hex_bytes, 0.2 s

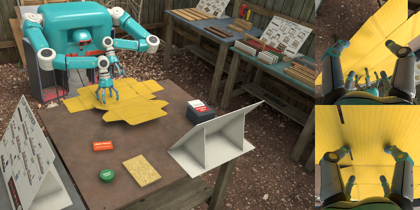R -201 920 1415, 16 96 -22, 97 -20 -15, 100, tips 0 -57 123, 56 0 123, 0 56 124, -56 0 123. L -184 889 1644, 31 84 -45, 82 0 57, 103, tips 0 59 123, 59 0 124, 0 -58 123, -58 0 123. Base. Camera 1706, 5 55 83, 100 -9 0

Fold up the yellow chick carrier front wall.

80080080080080080036F8008008008008008008008008008008008008A98158D17FE7AF8232CC800800800800800800800800800800800800800800800
